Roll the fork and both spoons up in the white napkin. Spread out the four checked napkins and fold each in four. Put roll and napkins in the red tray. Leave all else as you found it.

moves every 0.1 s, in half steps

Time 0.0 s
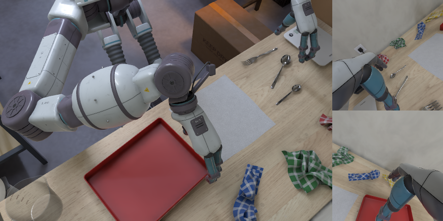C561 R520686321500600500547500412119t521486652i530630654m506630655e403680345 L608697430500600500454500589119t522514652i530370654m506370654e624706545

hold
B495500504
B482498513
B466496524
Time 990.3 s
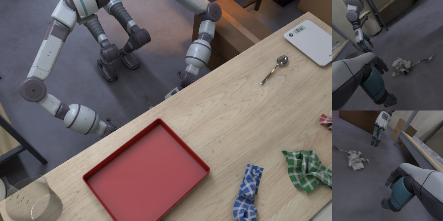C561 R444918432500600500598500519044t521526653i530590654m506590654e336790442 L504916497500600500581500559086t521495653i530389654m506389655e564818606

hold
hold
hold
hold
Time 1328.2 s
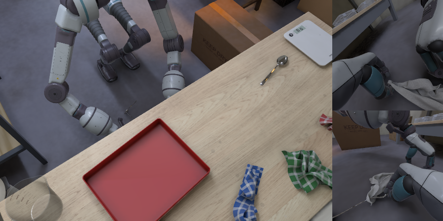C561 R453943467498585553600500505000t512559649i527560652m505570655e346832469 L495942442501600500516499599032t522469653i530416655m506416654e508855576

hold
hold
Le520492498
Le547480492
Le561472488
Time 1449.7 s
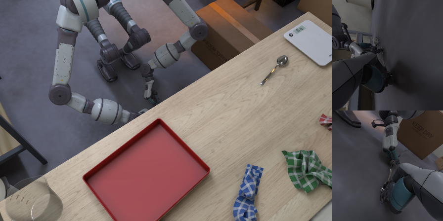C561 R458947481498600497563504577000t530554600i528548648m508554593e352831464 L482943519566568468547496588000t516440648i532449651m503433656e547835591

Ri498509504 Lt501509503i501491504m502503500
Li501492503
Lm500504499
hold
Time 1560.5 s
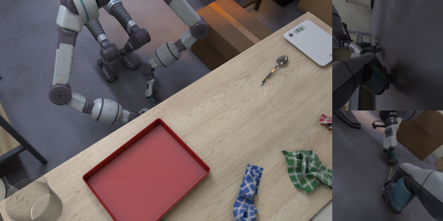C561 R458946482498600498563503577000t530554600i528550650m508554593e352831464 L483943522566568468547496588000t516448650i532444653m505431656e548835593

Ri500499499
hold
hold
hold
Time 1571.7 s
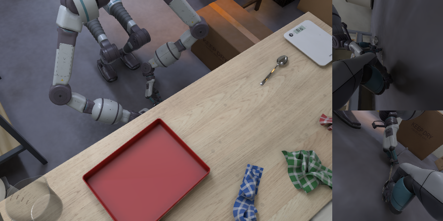C561 R458946482498600498563503577000t530554600i528550649m508554593e353831464 L483943522566568468547496588000t516448650i532444653m505431656e548835593

hold
hold
hold
hold
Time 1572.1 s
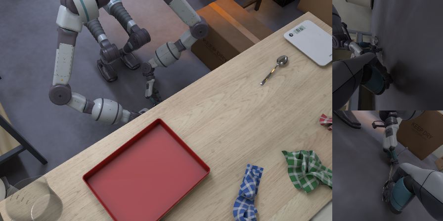C561 R458946482498600498563503577000t530554600i528550649m508554593e353831464 L483943522566568468547496588000t516448650i532444653m505432656e548835593

hold
hold
hold
hold
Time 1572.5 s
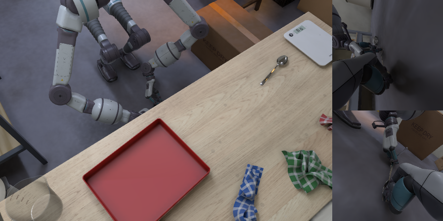C561 R458946482498600498563503577000t530554600i528550649m508554593e353831464 L483943522566568468547496588000t516448650i533444653m505431656e548835593

Ri500499499
hold
Ri500498499
hold
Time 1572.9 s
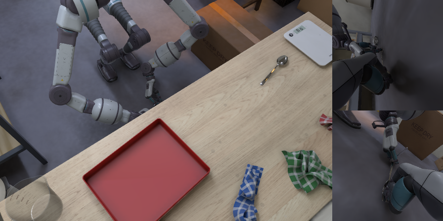C561 R458946482498600498563503577000t530555600i528550649m508554593e353831464 L483943522566568468547496588000t516448650i533444653m505431656e548835593

Ri500497499
Ri500497499
hold
Ri500497499
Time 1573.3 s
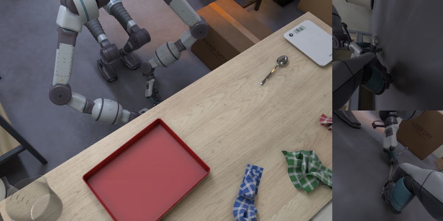C561 R458946482498600498563503577000t530554600i528550649m508554593e353831464 L483943522566568468547496588000t516448650i533444653m505431656e548835593

hold
hold
hold
Ri500498499
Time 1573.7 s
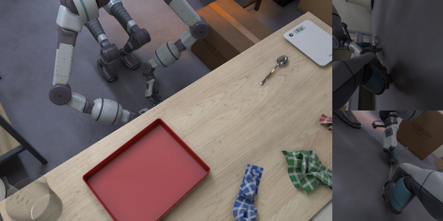C561 R458946482498600498563503577000t529554600i528550650m508554593e352831464 L483943522566568468547496588000t516448650i533443653m505431656e548835593

hold
hold
Ri500499499
hold
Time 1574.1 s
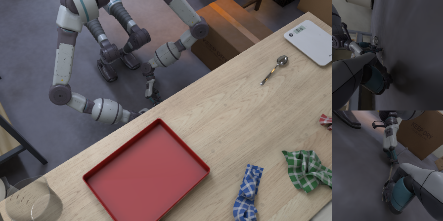C561 R458946482498600498563503577000t529554600i528550649m508554593e352831464 L483943522566568468547496588000t516448650i533443653m505431656e548835593

hold
hold
hold
hold
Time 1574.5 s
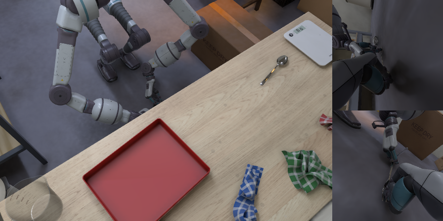C561 R458946482498600498563503577000t530554600i528550649m508554593e353831464 L483943522566568468547496588000t516448650i533443653m505431656e548835593

Ri500498499
hold
hold
Ri500497499
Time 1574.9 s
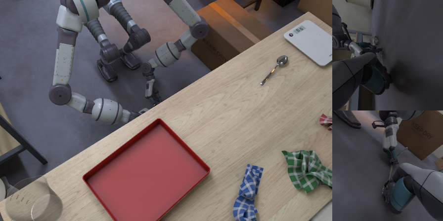C561 R458946482498600498563503577000t530554600i528550649m508554593e353831464 L483943522566568468547496588000t516448650i533443653m505431656e548835593

hold
hold
hold
hold
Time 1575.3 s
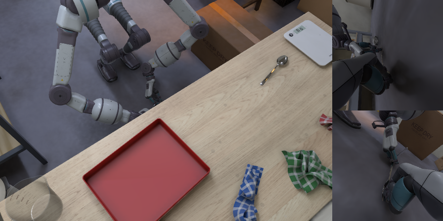C561 R458946482498600498563503577000t530554600i528550649m508554593e353831464 L483943522566568468547496588000t516448650i533443653m505431656e548835593

hold
hold
Ri500498499
hold
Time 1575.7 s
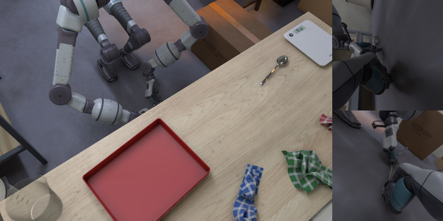C561 R458946482498600498563503577000t530554600i528550649m508554593e353831464 L483943522566568468547496588000t516448650i533443653m505431656e548835593

hold
hold
hold
Ri500499499
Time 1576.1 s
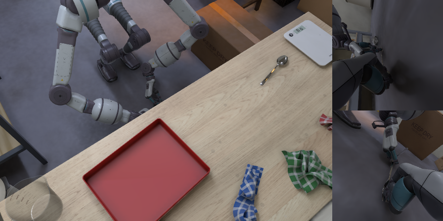C561 R458946482498600498563503577000t530554600i528550649m508554593e353831464 L483943522566568468547496588000t516448650i533443653m505431656e548835593

hold
hold
hold
Ri500498499
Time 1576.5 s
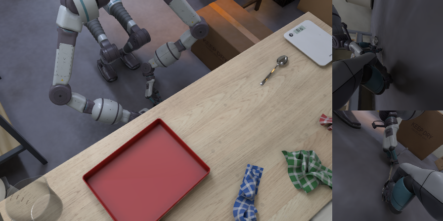C561 R458946482498600498563503577000t530554600i528550649m508554593e353831464 L483943522566568468547496588000t516448650i533443653m505431656e548835593

Ri500497499
hold
Ri500497499
hold
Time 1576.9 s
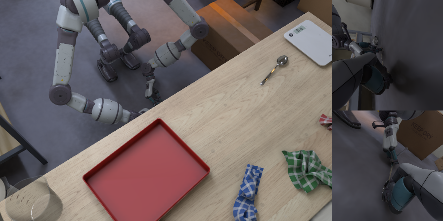C561 R458946482498600498563503577000t530554600i528550649m508554593e353831464 L483943522566568468547496588000t516448650i533443653m505431656e548835593

hold
hold
hold
hold
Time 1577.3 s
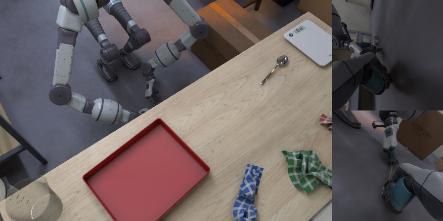C561 R458946482498600498563503577000t530554600i528550649m508554593e353831464 L483943522566568468547496588000t516448650i533443653m505431656e548835593

hold
hold
hold
Ri500498499
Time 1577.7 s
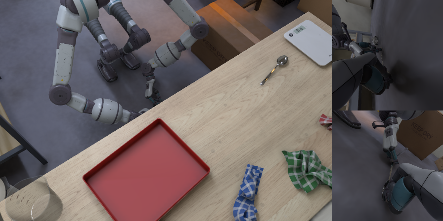C561 R458946482498600498563503577000t530554600i528550649m508554593e353831464 L483943522566568468547496588000t516448650i533443653m505431656e548835593

hold
hold
hold
hold
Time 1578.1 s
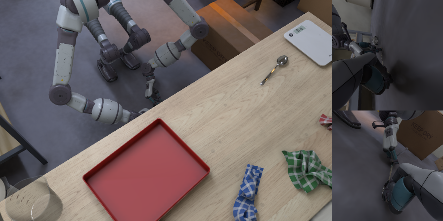C561 R458946482498600498563503577000t530554600i528550649m508554593e353831464 L483943522566568468547496588000t516448650i533443653m505431656e548835593

hold
Ri500499499
Li500499500
hold
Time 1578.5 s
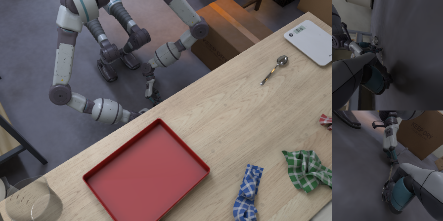C561 R458946482498600498563503577000t530554600i528550649m508554593e353831464 L483943522566568468547496588000t516448650i533443653m505431656e548835593

hold
Ri500498499
Ri500497499 Li501497501
hold
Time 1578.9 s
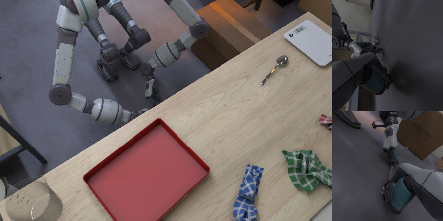C561 R458946482498600498563503577000t530554600i528550649m508554593e353831464 L483943522566568468547496588000t516448650i532445652m505431656e547835593

Ri501496499
hold
hold
Ri500496498 Li501497501
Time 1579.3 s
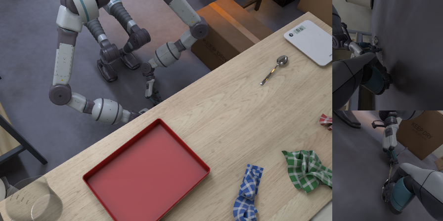C561 R458946481498600498563503577000t529554600i529550650m508554593e353831464 L483943522566568468546496588000t516448650i532444653m505431656e548835593

Ri499497498
hold
Ri500499499
hold
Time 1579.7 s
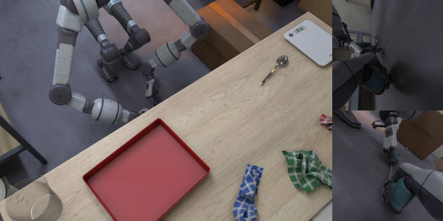C561 R458946482498600498563503577000t529554600i528549649m508554593e352831464 L483943522566568468547496588000t516448650i532444653m505431656e548835593

Ri500499500
hold
hold
hold
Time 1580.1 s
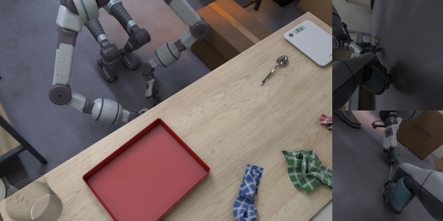C561 R458946482498600498563503577000t529554600i528550649m508554593e352831464 L483943522566568468547496588000t516448650i532444653m505431656e548835593

Ri499499499 Li501497501
Ri499500500
hold
hold
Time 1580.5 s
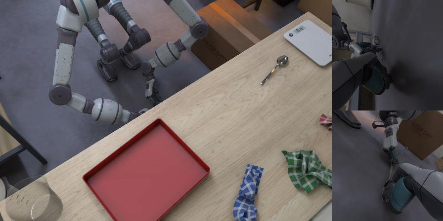C561 R458946482498600498563503577000t529554600i528550649m508554593e352831464 L483943522566568468547496588000t516448650i532444653m505431656e548835593

Ri499501500 Lt501500500
hold
Ri499501500
hold
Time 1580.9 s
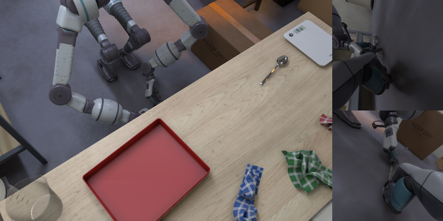C561 R458946482498600498563503577000t530554600i528550649m508554593e353831464 L483943522566568468547496588000t516448650i532444653m505431656e548835593

hold
hold
Ri499500500
hold
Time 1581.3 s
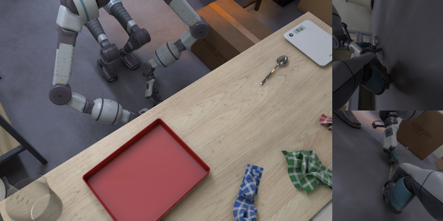C561 R458946482498600498563503577000t530554600i528550649m508554593e352831464 L483943522566568468547496588000t516448650i532444653m505431656e548835593

Ri499499500
hold
Ri500499500
hold
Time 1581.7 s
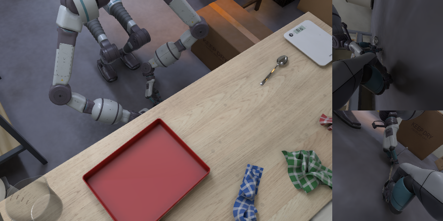C561 R458946482498600498563503577000t530554600i528550649m508554593e352831464 L483943522566568468547496588000t516448650i532444653m505431656e548835593

hold
hold
Ri499500500
Lt502499500
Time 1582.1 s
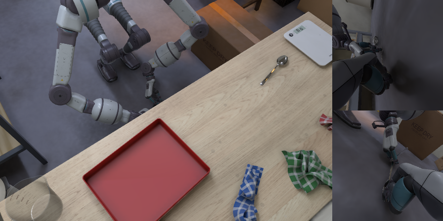C561 R458946482498600498563503577000t529554600i528550650m508554593e352831464 L483943522566568468547496588000t516448650i532444653m505432656e548835593

hold
Ri499501500
hold
hold
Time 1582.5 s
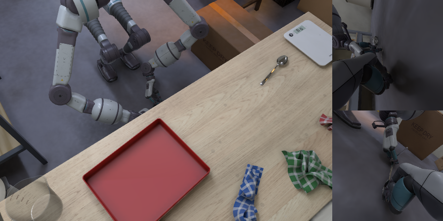C561 R458946482498600498563503577000t530554600i528551649m508554593e352831464 L483943522566568468547496588000t516448650i533444653m505432656e548835593

hold
hold
Ri499500500
hold
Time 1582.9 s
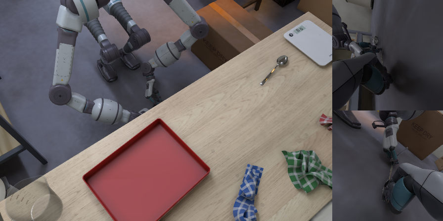C561 R458946482498600498563503577000t530554600i528551649m508554593e353831464 L483943522566568468547496588000t516448650i533444653m505432656e548835593

hold
Ri499499500
hold
R489524493i500499500 L502502504
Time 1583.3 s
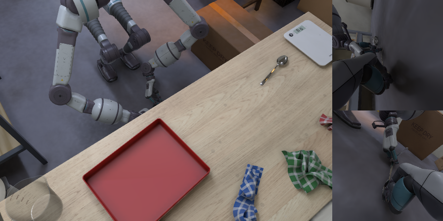C561 R458946482498600498563503577000t530554600i528550650m508554593e352831464 L483943522566568468547496588000t516448650i533444653m505432656e548835593

R489522493 L500502502
R489520493 L500502500
R489516493i499499499 L498500498
R490514495i499499499 L498500498
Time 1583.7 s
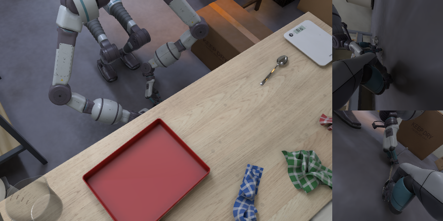C561 R458946481498600498563503578000t529554600i527552650m508554593e352830464 L483943521566568468547497588000t516448650i533444653m505434656e547835593

R492512495i499499499 L496502496
L498502498
hold
Ri500498499
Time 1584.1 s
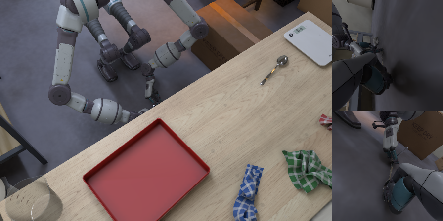C561 R458946481498600498563503578000t530554600i527551650m508554593e352830464 L483943521565568467547497588000t516448650i533444653m505435655e547835593

hold
hold
Ri500498499
R492500497498502500500i500498499
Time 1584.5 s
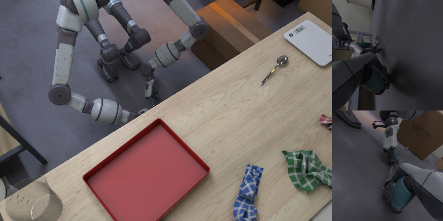C561 R457946481498600498563503578000t530554600i528551649m508554593e352830464 L482943520565568467547497588000t516448650i533444653m505435655e547835593

R488476495498508500500i500497499
R490458497500514500500
R496456500500516500500i499505503 Lt501499500i501496502m501502499
R498468502500520500500i498508504 Li501494502
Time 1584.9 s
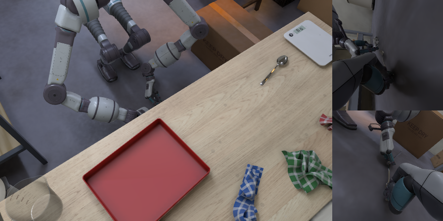C561 R456939480497600497569504572000t529554600i527552651m508554593e346827463 L483943521565569467547498588000t516449650i533443653m506435655e547835593

R500478502500522498500i499506503e472486499
R498484502500526498500i500502501
R498486502500528498500 Li499499501
R498486502500530498500
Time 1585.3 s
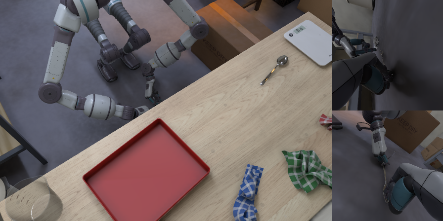C561 R456936481497600498580503560000t530554600i526560654m508554593e340825464 L483943521565569467547498588000t517449650i533438655m506435655e547835593

R498488500500532498500 Li498500500
R500488502500532500500
R500490502500534500500
R498490502498536498500
